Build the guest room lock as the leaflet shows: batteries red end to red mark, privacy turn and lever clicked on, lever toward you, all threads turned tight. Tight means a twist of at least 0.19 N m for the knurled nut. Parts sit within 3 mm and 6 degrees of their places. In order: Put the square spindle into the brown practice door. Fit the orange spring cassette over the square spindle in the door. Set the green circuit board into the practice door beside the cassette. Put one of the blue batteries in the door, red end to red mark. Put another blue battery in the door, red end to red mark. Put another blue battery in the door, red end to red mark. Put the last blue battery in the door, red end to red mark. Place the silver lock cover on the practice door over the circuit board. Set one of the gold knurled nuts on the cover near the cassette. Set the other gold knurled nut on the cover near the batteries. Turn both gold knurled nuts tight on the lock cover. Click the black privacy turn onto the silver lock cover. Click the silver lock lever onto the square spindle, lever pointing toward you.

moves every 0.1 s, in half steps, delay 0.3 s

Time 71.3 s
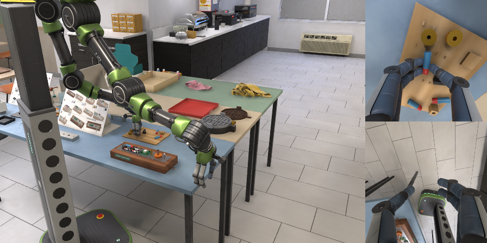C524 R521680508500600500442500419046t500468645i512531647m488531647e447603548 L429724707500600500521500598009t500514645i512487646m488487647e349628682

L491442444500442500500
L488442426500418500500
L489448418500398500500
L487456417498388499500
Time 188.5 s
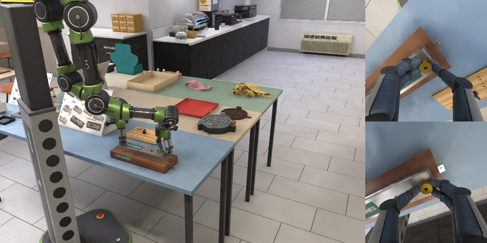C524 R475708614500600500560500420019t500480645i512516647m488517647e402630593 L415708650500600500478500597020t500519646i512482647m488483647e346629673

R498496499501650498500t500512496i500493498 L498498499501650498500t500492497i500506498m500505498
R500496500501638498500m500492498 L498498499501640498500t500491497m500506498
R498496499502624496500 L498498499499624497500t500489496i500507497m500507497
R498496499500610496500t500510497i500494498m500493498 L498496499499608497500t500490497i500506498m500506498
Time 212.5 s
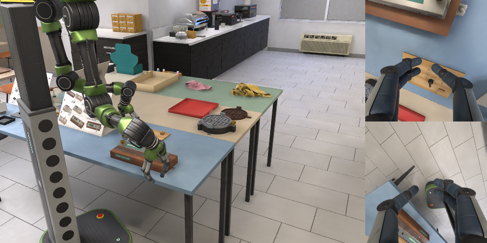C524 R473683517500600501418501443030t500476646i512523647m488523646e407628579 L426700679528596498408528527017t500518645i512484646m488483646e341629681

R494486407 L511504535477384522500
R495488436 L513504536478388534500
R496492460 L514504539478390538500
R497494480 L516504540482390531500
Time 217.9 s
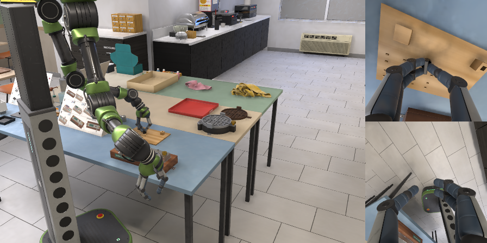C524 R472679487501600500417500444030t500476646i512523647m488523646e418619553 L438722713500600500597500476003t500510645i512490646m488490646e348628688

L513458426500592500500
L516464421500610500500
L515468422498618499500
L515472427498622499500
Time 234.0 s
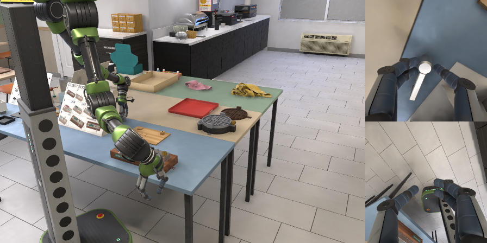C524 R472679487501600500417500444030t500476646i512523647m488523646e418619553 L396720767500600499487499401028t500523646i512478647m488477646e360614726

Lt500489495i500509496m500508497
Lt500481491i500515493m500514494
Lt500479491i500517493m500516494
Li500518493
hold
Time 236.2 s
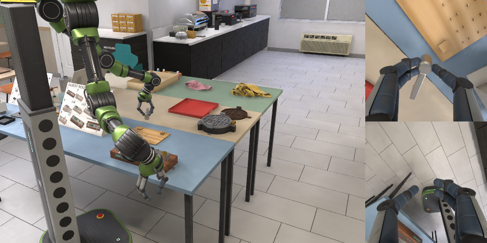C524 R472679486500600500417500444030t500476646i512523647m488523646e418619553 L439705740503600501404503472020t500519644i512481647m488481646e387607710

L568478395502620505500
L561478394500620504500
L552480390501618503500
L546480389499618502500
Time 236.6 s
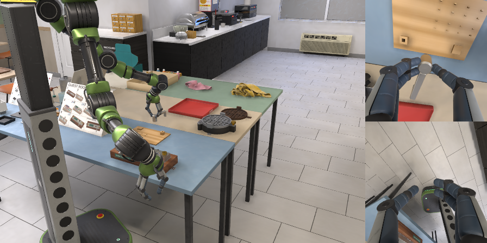C524 R472679487500600500417500444030t500476646i512523647m488523646e418619553 L456701721501600500413501550020t500519644i512481647m488481646e395604697

L542482384500620500500t500481492m500516493
L538482382500620500500
L533482380499620497500
L528482375499620497500
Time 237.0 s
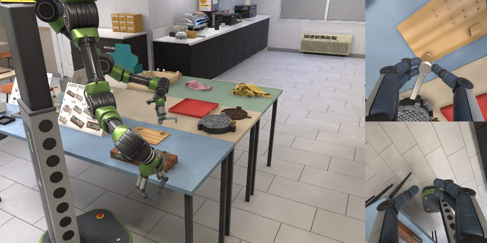C524 R472680486500600500417500444030t500476646i512523647m488523646e418619553 L466697702499600500466500594020t500519644i512481647m488481646e393608685

L520484371499620497500
L513484365498620499500
L507486360498620499500
L502486352498618499500
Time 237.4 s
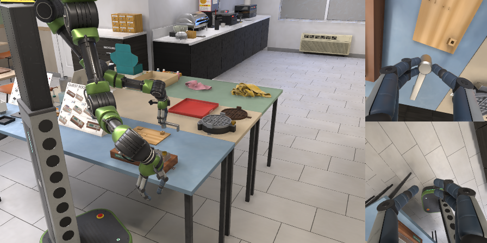C524 R472680487500600500417500444030t500476646i512523647m488523646e418619554 L472695681499600500537500593020t500519644i512481647m488481646e384614676

L495488349496614498500
L487490347496608498500
L479494349496598498500
L471498356496586498500
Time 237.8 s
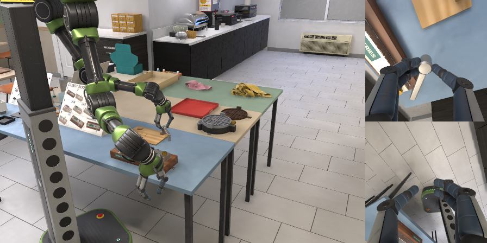C524 R472679487500600500417500444030t500476646i512523647m488523646e418619554 L474693660499600501584500554020t500519644i512481647m488481646e377618670

L470502374496568500500
L469504399497550501500
L477508432497530501500
L483510460
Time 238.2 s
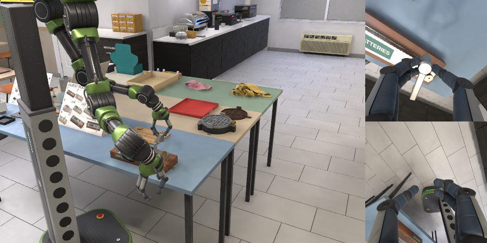C524 R472680487500600500417500444030t500476646i512523647m488523646e418619554 L471692632500600502600500491020t500519644i512481647m488481646e374618665

L490508481
L493504492
L496500495
hold
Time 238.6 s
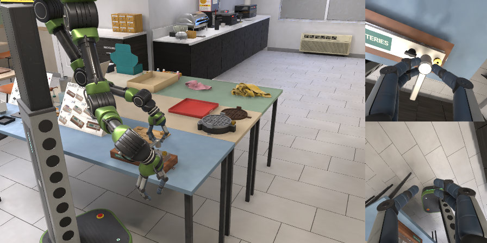C524 R472680486500600500417500444030t500476646i512523647m488523646e418619554 L468693620500600501597500474020t500519644i512481647m488481646e374618661

L496498498
hold
hold
hold
hold
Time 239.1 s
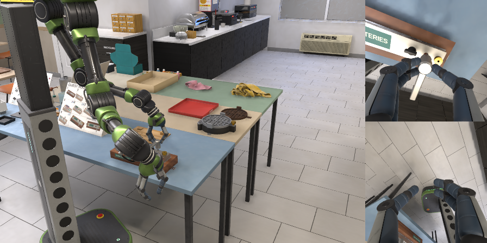C524 R472680487500600500417500444030t500476646i512523647m488523646e417619554 L467694619500600500597500474020t500519644i512481647m488481646e374617661

L499500502499500502500
L501502503498502504500
L501506503497504505500
L498508504
L496510503
L496508503
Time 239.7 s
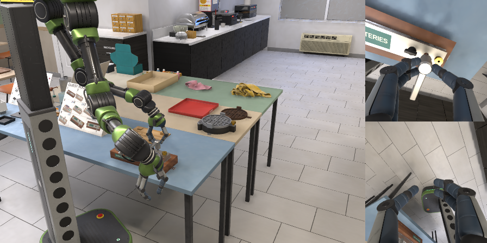C524 R472679487500600500417500444030t500476646i512523647m488523646e418619554 L467694619499600500596501474020t500519644i512481647m488481646e375617661

L497508501t500482493m500516494
L497508501
L497506501
L497506501
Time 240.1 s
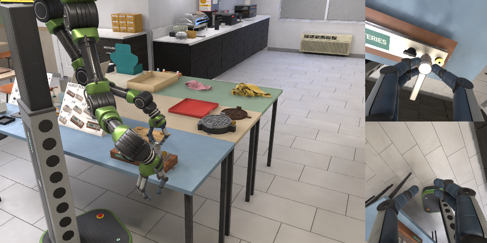C524 R472680487500600500417500444030t500476646i512523647m488523646e418619554 L467696619497600499596503472020t500519644i512481647m488481646e376616660

L497508501
L497510501
L497510501
L497510501
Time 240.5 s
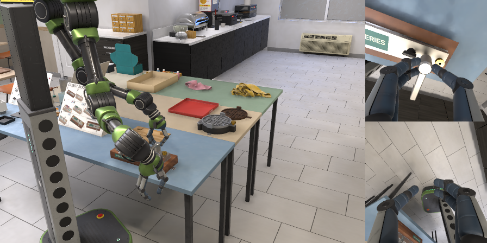C524 R472680487500600500417500444030t500476646i512523647m488523646e417619554 L467698619497600499596503472020t500519644i512482647m488481646e377616660

L497510501
L498510499
L497510501
hold
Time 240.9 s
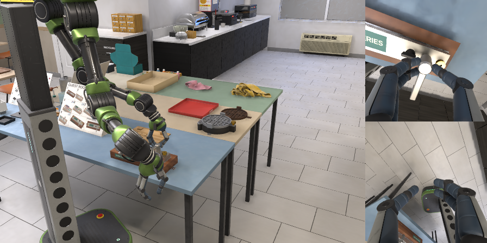C524 R472679487500600500417500444030t500476646i512523647m488523646e417619554 L467700619497600499596503472020t500519644i512482647m488481646e378615660

L497502501
hold
hold
L497504501
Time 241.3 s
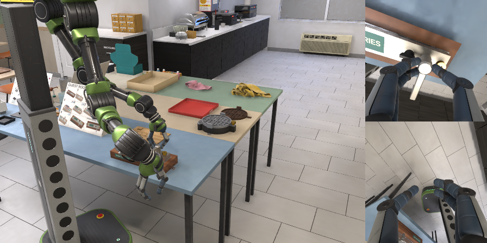C524 R472679487500600500417500444030t500476646i512523647m488523646e417619554 L467702619497600499596503472020t500519644i512482646m488481646e378615659

L497508501
L497510501
L497514501
L497516501
L495518502
L495520502
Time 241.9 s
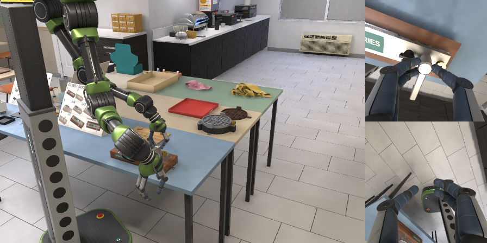C524 R472679487500600500417500444030t500476646i512523647m488523646e418619554 L467702619497600499596502472020t500519644i512482646m488481646e379614659

L495520502t500481492i500517494m500515495
hold
L495520502
hold
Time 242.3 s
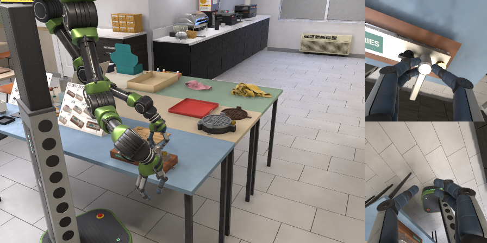C524 R472679487500600500417500444030t500476646i512523647m488523646e418619553 L467703619497600499596502472020t500518644i512481646m488481645e380614659

hold
hold
hold
L493510501
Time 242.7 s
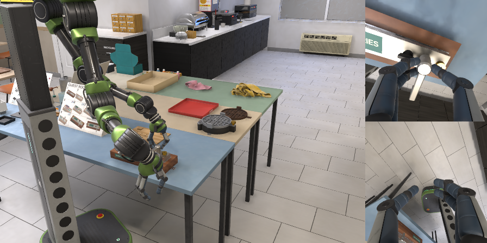C524 R472679487500600500417500444030t500476646i512523647m488523646e418619553 L468703619497600499596502472020t500517643i512480646m488480645e380613659

L493502501
L495498502
L495494502
L496492500
L496492500
L496492500
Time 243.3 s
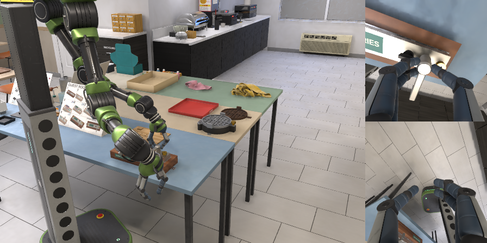C524 R472680486500600500417500444030t500476646i512523647m488523646e418619553 L468703619497600499596503472020t500517643i512480646m488480646e379614659

hold
hold
hold
L496496500
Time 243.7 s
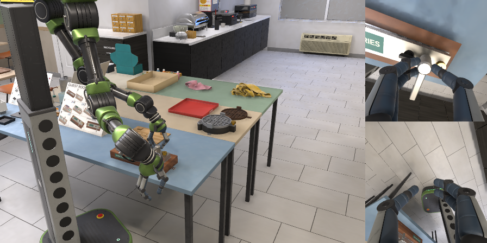C524 R472679487500600500417500444030t500476646i512523647m488523646e418619554 L467702619497600499596503472020t500518644i512481647m488480646e379615659

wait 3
L497498501t500488496i500511497m500510497
Lt500498500i500502500m500502500
Lt500501500i500499500m500499500
Lt500503500i500498500m500498500
Lt500503499i500497499m500497499
Lt500505500i500494500m500495500
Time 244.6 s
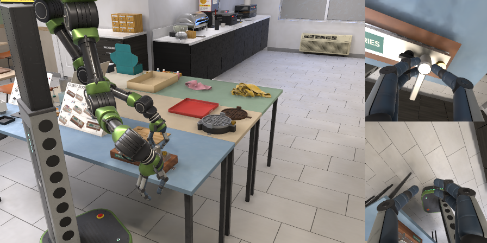C524 R472679487500600500417500444030t500476646i512523647m488523646e417619554 L467702619497600499596502472021t500518644i512480647m488480647e379615659

L497498501t500506501i500495500m500495500
Lm500497500
hold
hold
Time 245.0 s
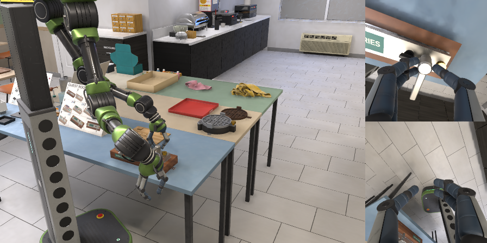C524 R472679487500600500417500444030t500476646i512523647m488523646e417619554 L467702619497600499596503472027t500522644i512478647m488478646e379615659

L497494501
L496486500
L496472500
L496456500
L492440503501500498500t500506500i500495499m500495500
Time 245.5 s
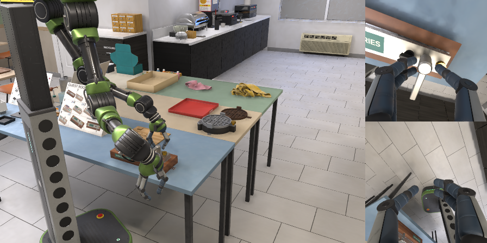C524 R472679487500600500417500444030t500476646i512523647m488523646e417619554 L467702619497600499596503472036t500527645i512474647m488474646e379615659

L480426508
L469420513502500496500m500495500
L466424514502500496500i500498500
L466436514502500496500
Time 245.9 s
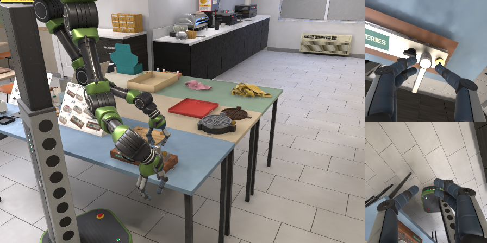C524 R472679487500600500417500444030t500476646i512523647m488523646e418619554 L467696619498600499596502472037t500528645i512473647m488473646e376617661

L475454510
L483470507
hold
hold
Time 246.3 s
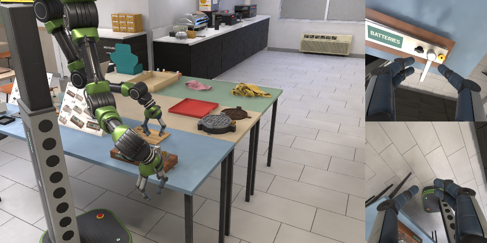C524 R472679487500600500417500444030t500476646i512523647m488523646e418619554 L462683622500600500596500472047t500533645i512469646m488469646e367621664

hold
hold
hold
hold
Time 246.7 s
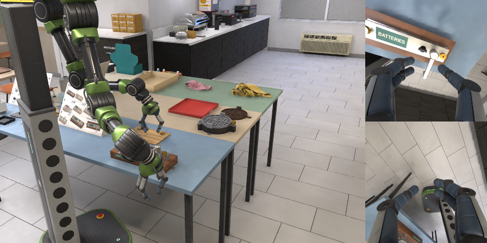C524 R472680486500600500417500444030t500476646i512523647m488523646e418619554 L460680622500600500596500472047t500533645i512469646m488469646e365622665

hold
hold
hold
hold
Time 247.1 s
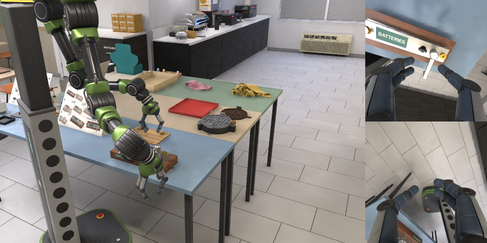C524 R472679487500600500417500444030t500476646i512523647m488523646e418619554 L460680622500600500596500472047t500533645i512469646m488469646e365622665

hold
hold
hold
hold
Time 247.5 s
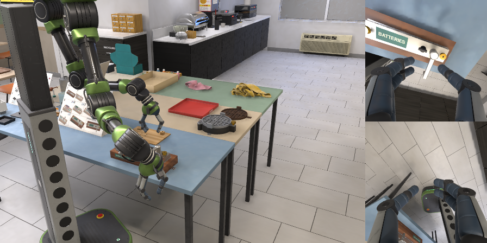C524 R472679487500600500417500444030t500476646i512523647m488523646e418619554 L460680622500600500596500472047t500533645i512469646m488469646e365622665

done
